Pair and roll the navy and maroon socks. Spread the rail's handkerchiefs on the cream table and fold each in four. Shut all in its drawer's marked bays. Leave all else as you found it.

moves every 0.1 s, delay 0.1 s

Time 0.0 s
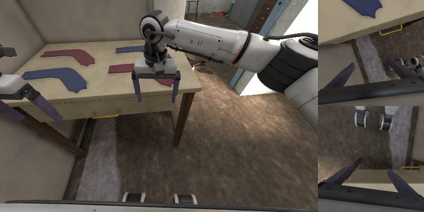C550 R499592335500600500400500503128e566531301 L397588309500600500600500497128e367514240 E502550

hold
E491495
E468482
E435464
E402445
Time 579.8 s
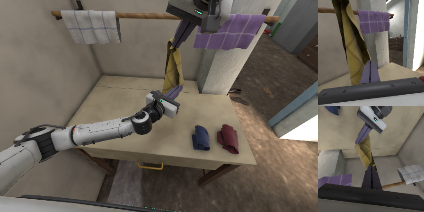C549 R516541357481576562405469509002e594506282 L527589358559511580581500441001e415583286 E506549

hold
hold
hold
hold
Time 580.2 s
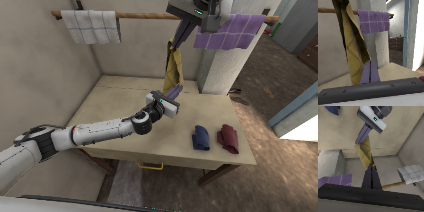C549 R516541357481576562405469509002e594506282 L527589358559511580581500441001e415583286 E506549

hold
hold
hold
hold
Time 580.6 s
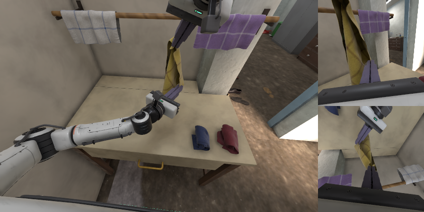C549 R516541357481576562405469509002e594506282 L527589358559511580581500441001e415583286 E506549

hold
hold
hold
hold
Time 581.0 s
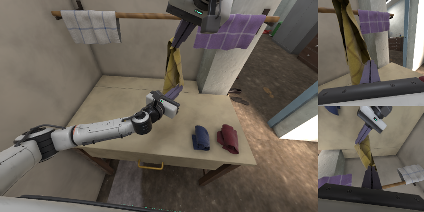C549 R516541357481576562405469509002e594506282 L527589358559511580581500441001e415583286 E506549

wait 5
R502500499 L496500493501500503500
R503501499 L492499486501500507500
R503502499500499500500 L489499482501500509500
R504502498501498500500 L488498481502500510500
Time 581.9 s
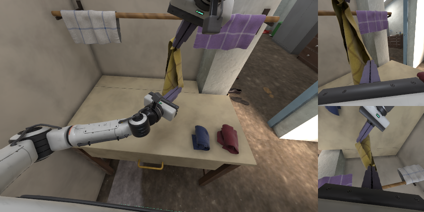C549 R517541356481576562405469509002e595506282 L525589355558513580580505441001e412582286 E506549

R504503498 L487498480502499511500e489490502
R504503497500499501500 L486497481502499511500e490488504
R505504497500498501500 L485497483502499512500
R505504497 L484497486502500514500
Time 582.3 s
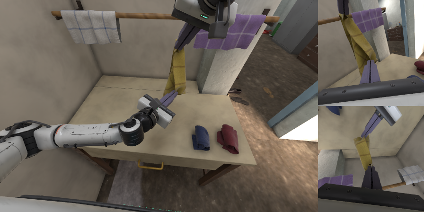C549 R519542355479576562405468506002e598507281 L519588346554521581579521442001e407577287 E506549

R505505497500498500500 L483495488502501515500
R505505496500497500500 L482494490501502516500
R505506495500497500500 L481493492501502517500
R506506495500498501500 L479492493501503517500
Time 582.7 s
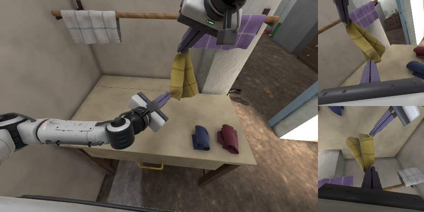C549 R521545354476575561405468502002e602509279 L511585340550531581570540441001e403570289 E506549

R506508494499498501500 L478492494501503517500
R505508493499498500500e509502494 L477491495501503518500e489471505
R505509493500497500500 L478490497501503518500e490470505
R505509493500497500500 L478489498501503518500
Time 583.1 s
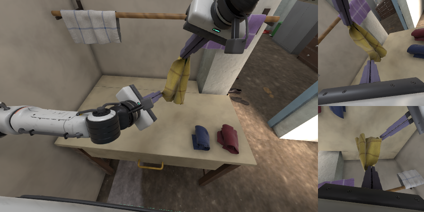C549 R523548351473575560405468499002e606511277 L501581338544542579554559439001e397559290 E506549

R505510492499498500500 L479488500501502517500
R504510492499498501500 L480488502500503517500
R503511492500497501500 L481489504498504517500
R503511491500497500500 L484490504496504515500
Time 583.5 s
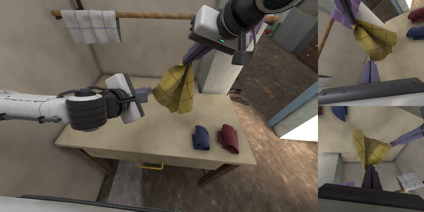C549 R525552348470575559406467495002e610514274 L492576338536552578533571438001e393547291 E506549

R503512491500497500500 L484490504496504514500
R502512490500497501500 L485489504496505514500
R502512490500497501500 L487489504495505514500
R502512490 L488489505495504513500
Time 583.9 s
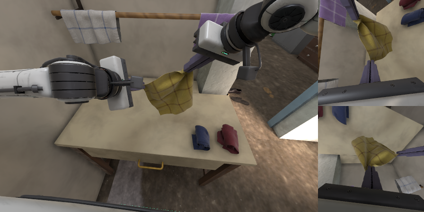C549 R526557343467575557406466491002e614517272 L485572340528563572513572432001e391537291 E506549

R502512491500498500500 L489490505496504511500
R501511491500498500500 L490490505497503510500
R500510491500498501500 L490491506498503509500e504485501
R500508493500498501500 L493493505498503508500
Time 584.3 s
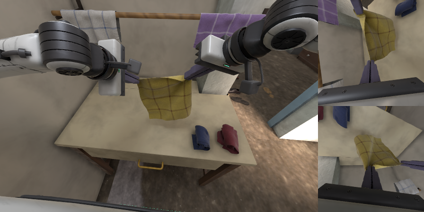C549 R527563339465575557407466488002e618521269 L480567342521572567497569427001e392530291 E506549

R501505496 L495496503498501505500
hold
hold
hold
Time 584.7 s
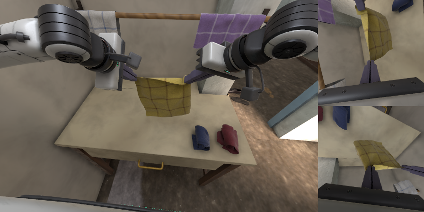C549 R527565338464574556407465487002e619522268 L478566343517574565492567426001e393527292 E506549

hold
hold
hold
hold
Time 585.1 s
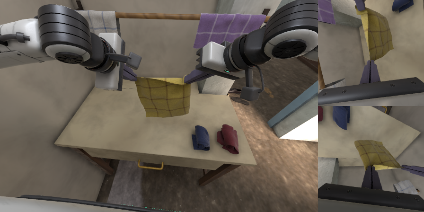C549 R527565338464575556407465487002e619522268 L478566343517574565492567426001e393527292 E506549

R500500500501500500500
hold
hold
hold
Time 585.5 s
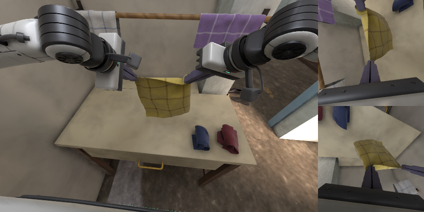C549 R527565338464574557407465486002e619522268 L478566343517574565492567426001e393527292 E506549

hold
hold
hold
hold
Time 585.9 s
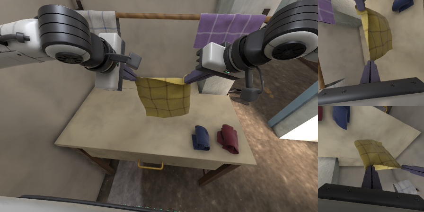C549 R527565338464574557407465486002e619522268 L478566343517574565492567426001e393527292 E506549

hold
hold
hold
hold
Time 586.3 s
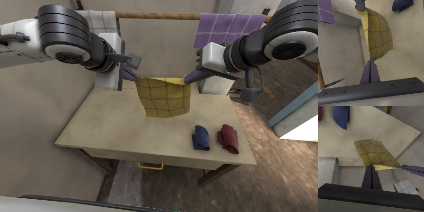C549 R527565338464574557407465486002e619522268 L478566343517574565492567426001e393527292 E506549

hold
hold
hold
hold
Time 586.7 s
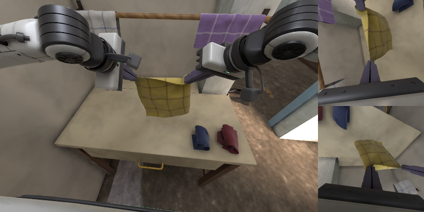C549 R527565338464574557407465486002e619522268 L478566343517574565492567426001e393527292 E506549

hold
hold
hold
hold
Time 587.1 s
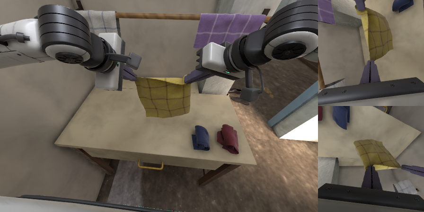C549 R527565338464574557407465486002e619522268 L478566343517574565492567426001e393527292 E506549

R498500507499500500500 L499500507
R497500514498500500500 L497500513
R496501518497500499500 L496501517
R496501518497500500500e488496511 L495501518501500501500
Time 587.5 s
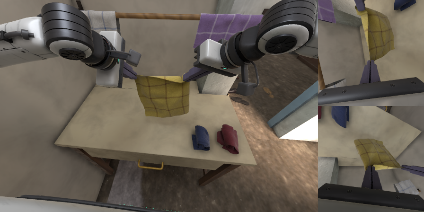C549 R526565342464575555407465487002e617522270 L478566347517574565492567426001e393527292 E506549

R497501519497501500500e489496510 L495501519
R497502521497501500500 L496501520
R497503522497500500500 L497501521500499501500
R498503523497500500500 L498502522
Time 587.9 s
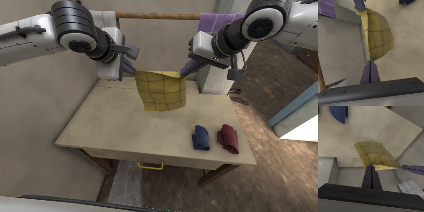C549 R524565351464578551407465490002e612521275 L476566356516574565491567426001e393528292 E506549

R500503523497500500500 L499502523
R501505524497500500500 L500503524
R502507527 L501506527
R503510530 L503510530
